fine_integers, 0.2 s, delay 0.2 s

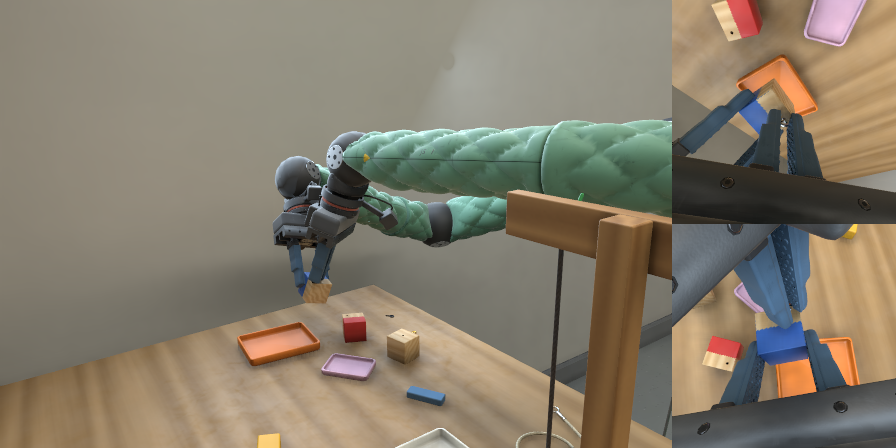R 836 -391 124, 16 61 -77, 96 7 26, 39. L 838 -357 148, 27 -21 -94, 71 70 5, 8. Camera 1170 443 467, -41 -88 -26, -90 43 -5
83572,-39076,12435,-17590,-20644,-8775,3911,83808,-35689,14826,10975,25783,-1318,841

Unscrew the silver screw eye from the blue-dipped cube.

83384,-39005,12378,-18301,-20077,-9307,2920,83831,-35705,14841,-1633,28537,-3346,41
